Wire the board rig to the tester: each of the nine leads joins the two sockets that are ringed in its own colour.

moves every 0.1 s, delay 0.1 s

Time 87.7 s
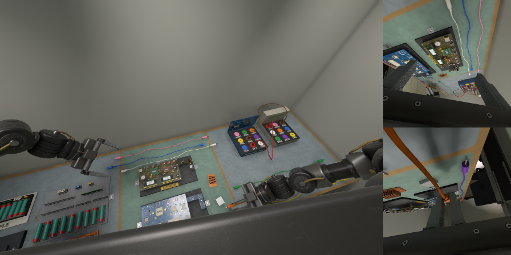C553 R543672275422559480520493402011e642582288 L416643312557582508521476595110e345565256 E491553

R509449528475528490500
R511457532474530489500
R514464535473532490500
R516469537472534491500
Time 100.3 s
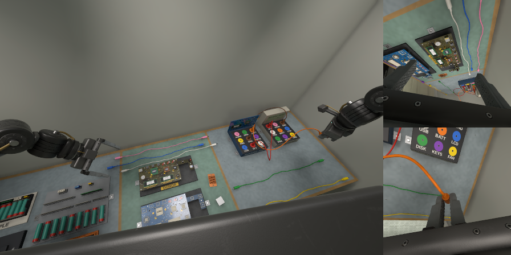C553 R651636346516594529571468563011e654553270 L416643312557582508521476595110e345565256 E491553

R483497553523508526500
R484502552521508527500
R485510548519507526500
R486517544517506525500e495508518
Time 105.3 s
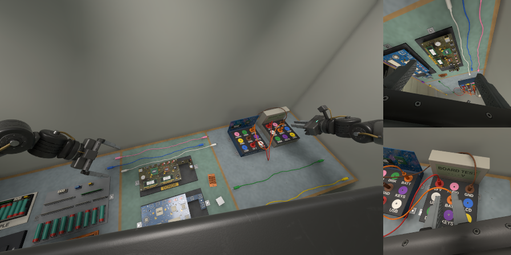C553 R640649369462569562570477568017e652560278 L416643312557582508521476595110e345565256 E491553

R478471475513455477500
R474477474514454478500
R470481472516452479500
R466485470518452480500
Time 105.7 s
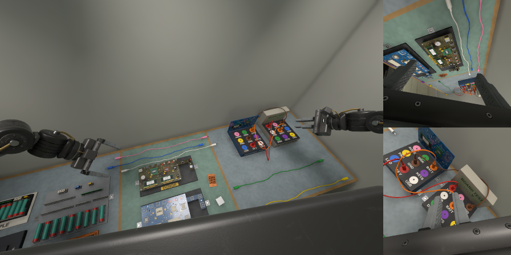C553 R630639359451572548510449586020e654555270 L416643312557582508521476595110e345565256 E491553

R464489468520451482500
R461492467522450484500
R459495466523450487500
R458498465524450489500
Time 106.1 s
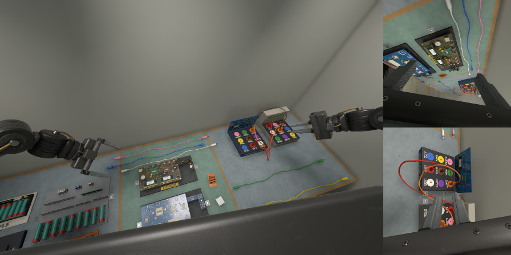C553 R615636347440573533449433554020e655554266 L416643312557582508521476595110e345565256 E491553

R457502463525451491500
R456504462527451493500
R456506461528451496500
R456509460529452498500
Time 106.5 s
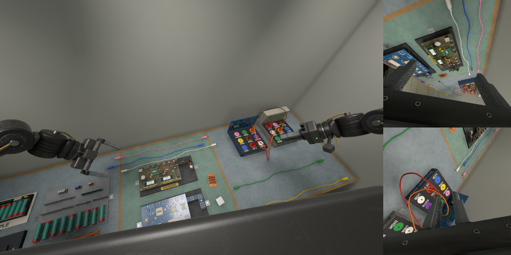C553 R599637332431571516427433487020e656555265 L416643312557582508521476595110e345565256 E491553

R456513460530452500500
R457517460531453503500
R458520460532454505500
R459526460533455508500e492509526
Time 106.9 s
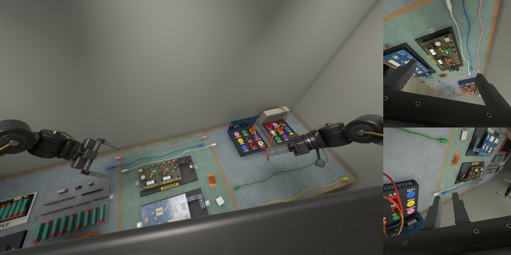C553 R582643317425566499458451424020e654557270 L416643312557582508521476595110e345565256 E491553

R462532461533456510500e488514533
R466540464532458511500e484522537
R471550468530462512500
R478556475523472510500
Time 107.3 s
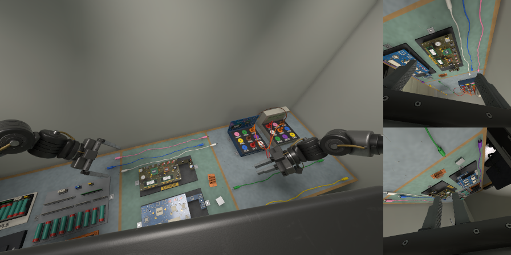C553 R568658303422559482514488402020e648565284 L416643312557582508521476595110e345565256 E491553

R486557484513485506500
R493551492
R498543497
R500528499
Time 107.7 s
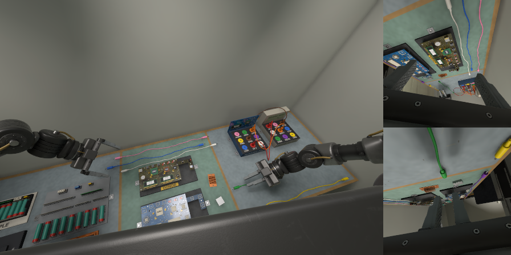C553 R564678298421557478527500404020e640579293 L416643312557582508521476595110e345565256 E491553

R500514500
hold
hold
hold
R493505498
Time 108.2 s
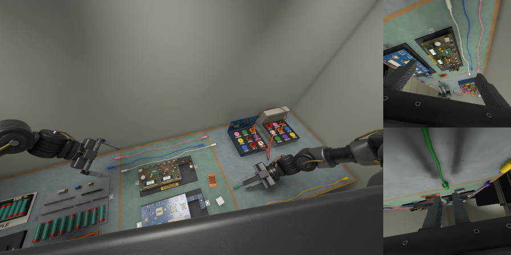C553 R564682298421557478527500404020e639581294 L416643312557582508521476595110e345565256 E491553

R486511496
R482516494
R484516496
R490514497
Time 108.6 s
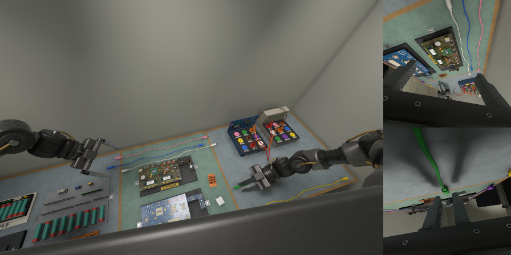C553 R558687296421557478527500404020e635586295 L416643312557582508521476595110e345565256 E491553

R495510499
R498506499
hold
hold
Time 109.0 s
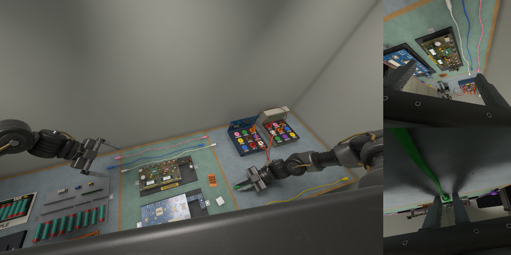C553 R557690296421557478527500404020e633589296 L416643312557582508521476595110e345565256 E491553

R500500500500500500479
hold
hold
hold
hold
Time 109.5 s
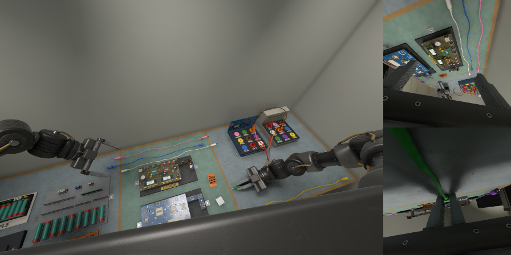C553 R557690296421557478527500404011e633589296 L416643312557582508521476595110e345565256 E491553

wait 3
R501485500
R501468500499501499500
R501450502495505497500
R501442504490511495500
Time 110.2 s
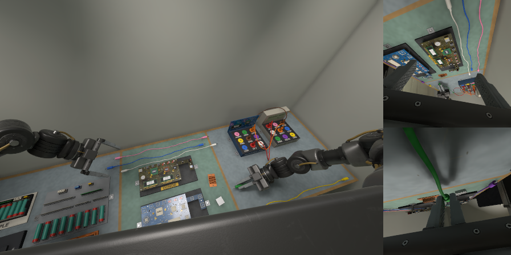C553 R557679296422558479525498403011e638581294 L416643312557582508521476595110e345565256 E491553

R502438509482520491500e526458478
R504442514475528488500e524460475
R505449519471535487500e519465477
R507458522471537487500
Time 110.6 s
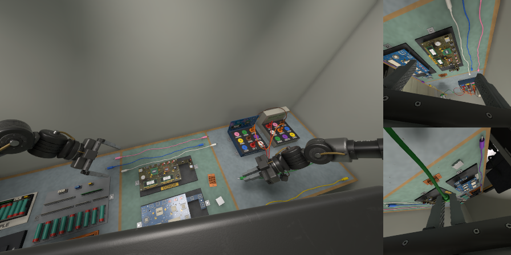C553 R559657302425565487489468406011e648566285 L416643312557582508521476595110e345565256 E491553

R507466525471539489500
R509471528471540490500
R509476529472541492500
R510479531473543492500
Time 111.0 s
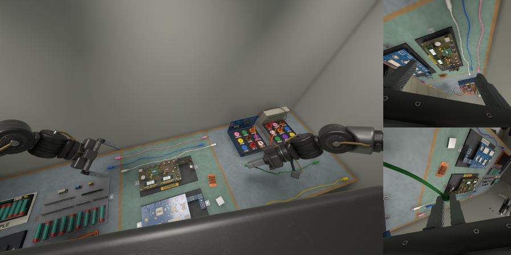C553 R562645312431572499441443442011e651560279 L416643312557582508521476595110e345565256 E491553

R510482532473544494500
R510484533474545496500
R511486535475547498500
R511488536476548499500
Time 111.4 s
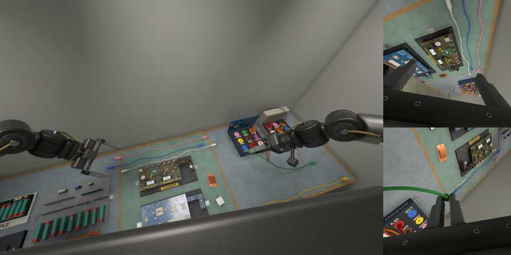C553 R566639324439578512422438507011e651557279 L416643312557582508521476595110e345565256 E491553

R512490537477549500500
R512492538478550502500e496493513
R512494538480551504500
R512496539481552506500
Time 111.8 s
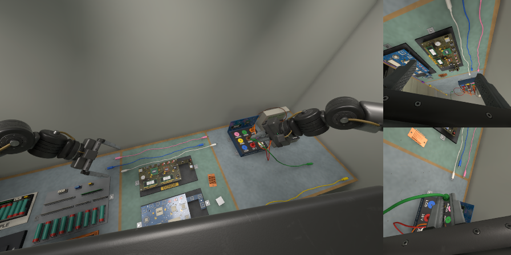C553 R571636339450583526449448569011e650555283 L416643312557582508521476595110e345565256 E491553

R512498539482552508500
R513500539484553510500
R513503538486553511500
R512506538487553513500
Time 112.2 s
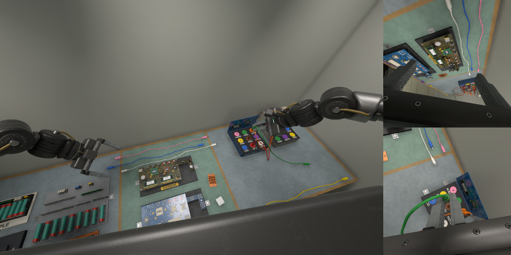C553 R576635354462584538514465592011e647556290 L416643312557582508521476595110e345565256 E491553

R511510537489553515500e488504520
R511514536491554516500
R511523534494553517500
R510533531495550518500
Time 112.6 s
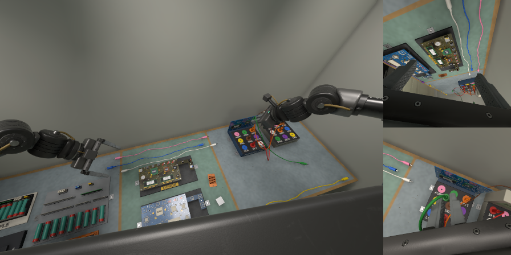C553 R580641368476584549577485562011e642559297 L416643312557582508521476595110e345565256 E491553

R508546525497538514500
R506555518499525510500e483528516
R504555509500512505500
R503548504
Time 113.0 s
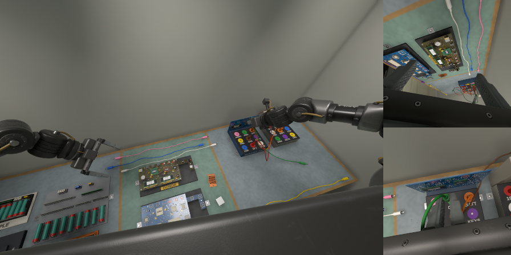C553 R583660376484582555596500528011e635569303 L416643312557582508521476595110e345565256 E491553

R501538500
R500529499
R500518498
hold
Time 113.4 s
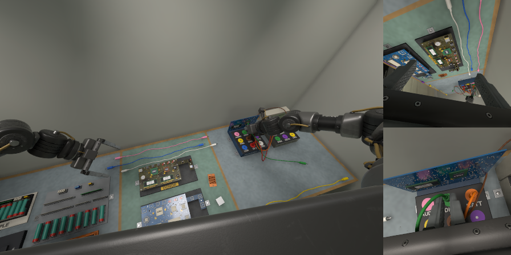C553 R583672376484582555596500527011e632576305 L416643312557582508521476595110e345565256 E491553

hold
hold
R500500500
hold
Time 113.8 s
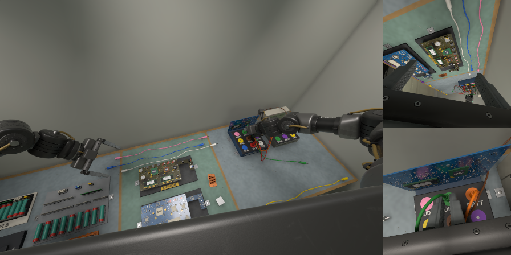C553 R583673376484582555596500527011e632576305 L416643312557582508521476595110e345565256 E491553

hold
R500502500
R500504500
R501505500
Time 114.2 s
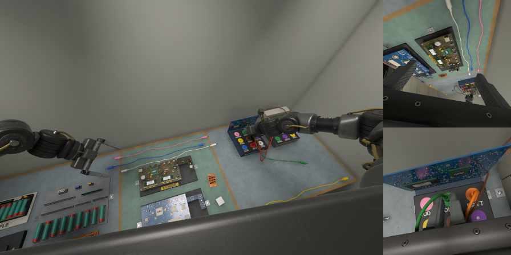C553 R583673376484582555596500528011e632577305 L416643312557582508521476595110e345565256 E491553

R501506500
R500509500
R500512500
R500515500
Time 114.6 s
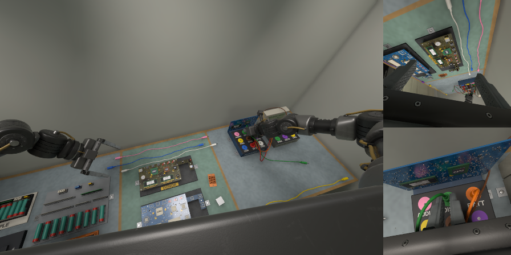C553 R583676377484582555596500528011e631579306 L416643312557582508521475595110e345565257 E491553

R500517500
R500518500
hold
R501509500
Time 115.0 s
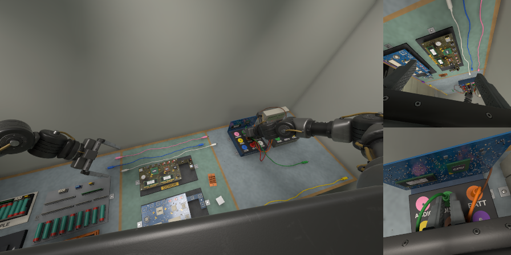C553 R583678378484581557596500527011e631581307 L416643312557582509521475595110e346565258 E491553

R501503500
R500501500e499495503
R500499500
hold
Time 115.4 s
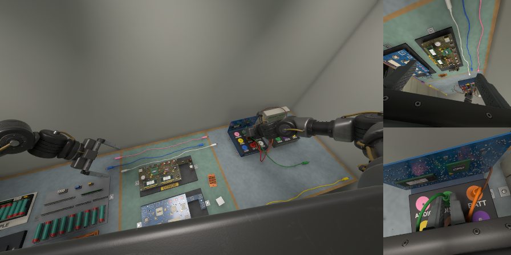C553 R583678376484582555596500528011e630579305 L416643312557582508521476595110e345565256 E491553

hold
hold
R500499500500501500510
R500499500500501500506
hold
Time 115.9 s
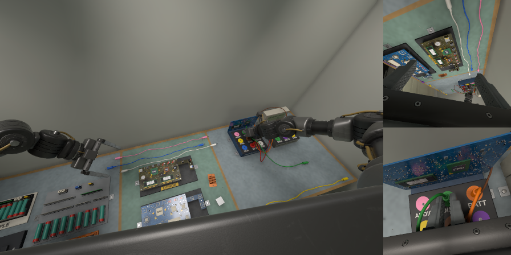C553 R583678376484582555596500527017e630579305 L416643312557582508521476595110e345565256 E491553

hold
hold
R501497498
R501494495
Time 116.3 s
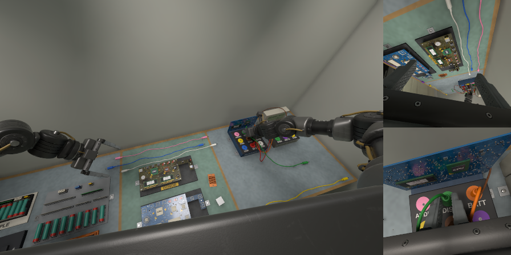C553 R583678376485582555596500527017e630579305 L416643312557582508521476595110e345565256 E491553

R502489492
R502484491
R503470491500499500500
R504455492500498498500
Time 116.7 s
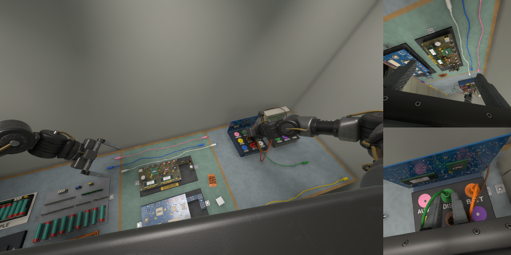C553 R584673374485582555596500527017e634575303 L416643312557582508521476595110e345565256 E491553

R508442490500495493500e518465489
R513438486500491486500
R524440480499484477500
R535447475498479470505
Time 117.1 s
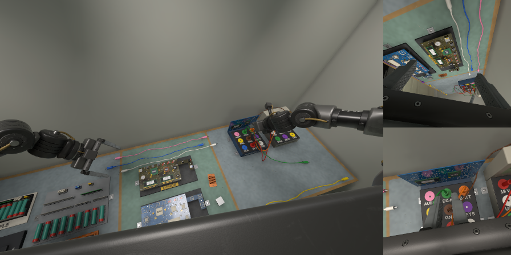C553 R587651369490583555593488535017e641562297 L416643312557582508521476595110e345565256 E491553

R547459470496474464500
R555472465493472461500
R562485462489470460500
R564495462487471461500
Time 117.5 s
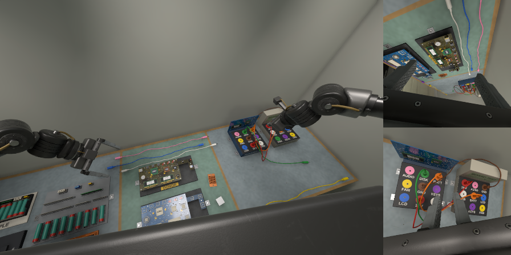C553 R605636357512586550561454564022e647554290 L416643312557582508521476595110e345565256 E491553

R564506462484471463500
R563514462482472464500e509500482
R561522463480473466500
R558529466479475469500
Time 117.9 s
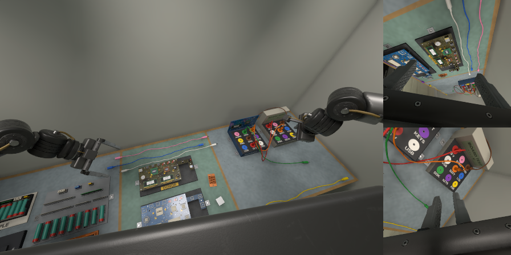C553 R629639343536584541508453588022e650554282 L416643312557582508521476595110e345565256 E491553

R552538469478477472500
R546546472478479474500
R537554478481482479500
R528558483484487484500
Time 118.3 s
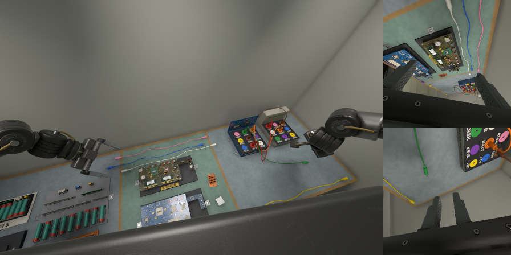C553 R649654331555577532468485593022e650560282 L416643312557582508521476595110e345565256 E491553

R517557489490492490500
R509553494
R503544497
R501534499
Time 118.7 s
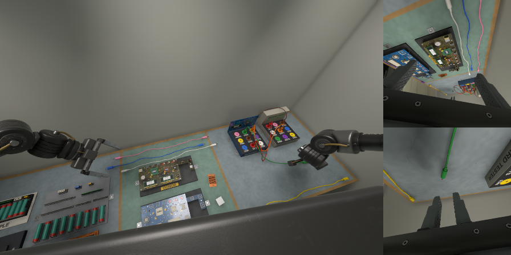C553 R655675327561574528458500591022e645570289 L416643312557582508521476595110e345565256 E491553

R499519500
R499507500
hold
hold
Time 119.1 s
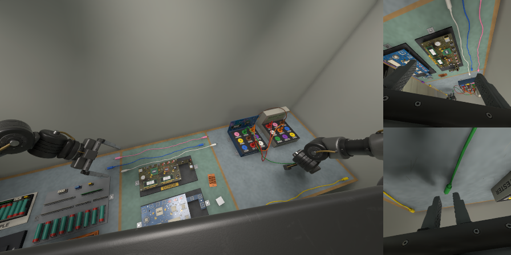C553 R655682327561574528458500591022e643573291 L416643312557582508521476595110e345565256 E491553

hold
R503503503500505500500
R506506505500511500500
R508508507500514500500
